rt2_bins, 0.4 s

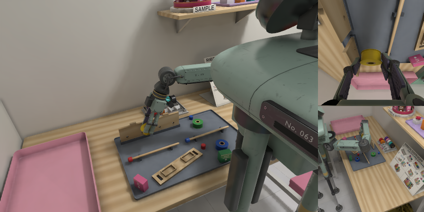R 611 247 115, -1 44 -90, -100 -3 0, 54. Base. Camera -148 392 668, 83 -23 -51, -30 -95 -7

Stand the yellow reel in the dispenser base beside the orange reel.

0 151 92 150 67 125 132 162 128 128 128
